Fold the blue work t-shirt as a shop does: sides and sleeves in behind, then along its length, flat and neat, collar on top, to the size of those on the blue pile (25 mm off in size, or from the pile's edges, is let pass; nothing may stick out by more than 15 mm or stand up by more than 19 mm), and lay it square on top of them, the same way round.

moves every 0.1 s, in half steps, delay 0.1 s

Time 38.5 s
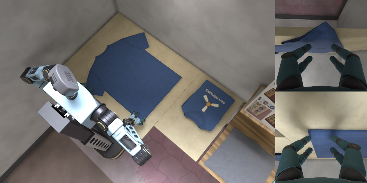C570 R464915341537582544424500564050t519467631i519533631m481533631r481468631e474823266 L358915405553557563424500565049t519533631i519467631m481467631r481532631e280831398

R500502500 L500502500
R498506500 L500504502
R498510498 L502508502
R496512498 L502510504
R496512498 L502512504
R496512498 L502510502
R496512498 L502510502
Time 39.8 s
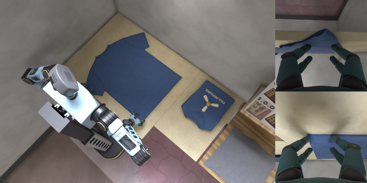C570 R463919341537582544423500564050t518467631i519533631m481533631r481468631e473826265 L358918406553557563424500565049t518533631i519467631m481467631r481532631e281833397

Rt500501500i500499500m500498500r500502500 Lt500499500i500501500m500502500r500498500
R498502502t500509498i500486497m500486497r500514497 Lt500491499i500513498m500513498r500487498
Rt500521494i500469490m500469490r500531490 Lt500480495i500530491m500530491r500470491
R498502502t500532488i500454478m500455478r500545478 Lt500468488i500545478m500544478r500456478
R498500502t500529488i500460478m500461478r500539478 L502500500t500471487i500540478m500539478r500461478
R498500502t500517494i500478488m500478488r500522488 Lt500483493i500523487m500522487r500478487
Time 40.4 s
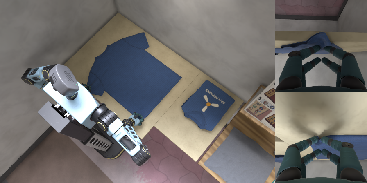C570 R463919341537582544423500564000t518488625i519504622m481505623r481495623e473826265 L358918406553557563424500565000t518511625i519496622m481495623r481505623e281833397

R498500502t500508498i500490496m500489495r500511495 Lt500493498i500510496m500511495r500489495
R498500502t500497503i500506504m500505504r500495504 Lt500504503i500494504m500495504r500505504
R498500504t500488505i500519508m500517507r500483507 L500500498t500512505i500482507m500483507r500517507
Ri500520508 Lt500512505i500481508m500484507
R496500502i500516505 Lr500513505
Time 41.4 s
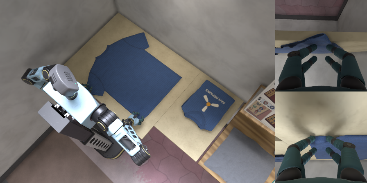C570 R462919342537582543424500564022t519480631i519518631m481518631r481482630e472827266 L358918405553557563424500565018t518519630i519484630m481484630r481516630e281833397

Rt500528485i500462473m500462474r500538474 L502500500t500474486i500535475m500535475r500465475
R496500502t500518491i500476485m500476485r500524485 Lt500482491i500525484m500524484r500475484
R496500502t500512496i500483492m500484492r500516492 Lt500484493i500523486m500522487r500478487
R496500502t500506498i500491497m500492497r500508497 Lt500481490i500527482m500525483r500474483
Rt500508498i500489496m500490496r500511496 L502500498t500477487i500531477m500530478r500470477
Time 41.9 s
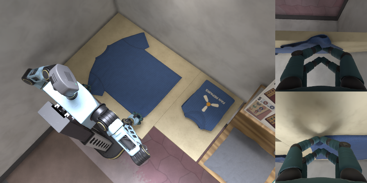C570 R462919342537582544424500564000t518489628i519505627m481505627r481495627e472828266 L359918405553557563424500565000t518510628i519495626m481496626r481505626e281834397

R498500502t500510497i500488495m500488495r500512495 Lt500476486i500532476m500531476r500468476
R498500502t500510496i500487494m500487494r500513494 Li500532475r500468475
R498500502t500511496i500486493m500486493r500514493 Lm500531475
R498500504t500512495
R496500504i500485492
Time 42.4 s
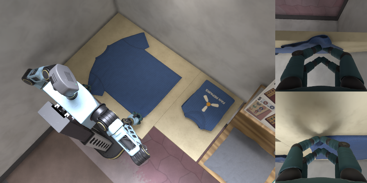C570 R461919343537582544423500564000t518489629i519505628m481506628r481495628e472828266 L359918405553557563424500565000t518510628i519495627m481496626r481505627e281834397

Rm500485492r500515492
hold
hold
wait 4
R502496500498500502500 L502492504496500504500
R504492502496500502500 L506484508492500506500
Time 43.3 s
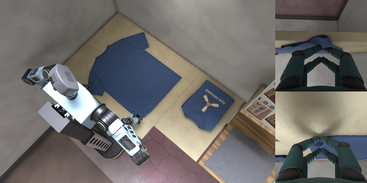C570 R461919343537582544424500564000t518489629i519505628m481506628r481495628e471829266 L359918405553557563424500565000t518510628i519495627m481496626r481505627e281834397

R506488502496500504500 L508478512488500510500
R506488504494500504500 L510476516486500510500
R506486504494500506500 L512476516486500512500
R506486504492500506500 L514476518486500512500
R508486504492500506500 L514478518484500514500
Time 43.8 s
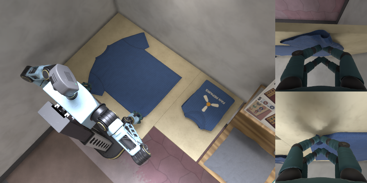C570 R462917343534585541424500564000t518489629i519505628m481506628r481495628e473827266 L361914407549566558424500564000t518510628i519495627m481496626r481505627e280831401

R508486506492500506500 L516478518482500514500
R510486506492500506500 L516478520480500516500
R510486506492500508500 L518478520480500516500
R510486508492500508500 L520478524478500518500
R510486508490500508500 L522480526478500520500
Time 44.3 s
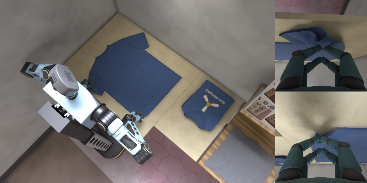C570 R464914344531588536424500564000t518490629i519505628m481506628r481495628e476825267 L364910411541577549423500564000t518510628i519495627m481496626r481505627e281828407

R512484510490500508500 L522480526476500520500
R514484510488500510500 L524480526474500522500
R514484510488500510500 L524480526474500520500
R514484512488500510500 L524480526474500520500
R514484512488500510500 L524480528474502520500
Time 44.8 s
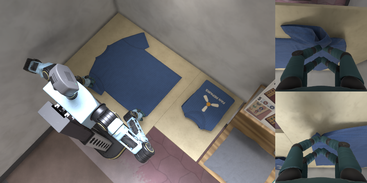C570 R466911346525592529424500564000t518490629i519505628m481506628r481495628e478823269 L368907416529589535423500564000t518510628i519495627m481496626r481505627e284828415

R516484514486500510500 L524478528474502520500
R516486512486500510500 L524478528476500520500
R514486514488500510500 L524478526478500518500
R510490510492500508500 L518482518484500514500
hold
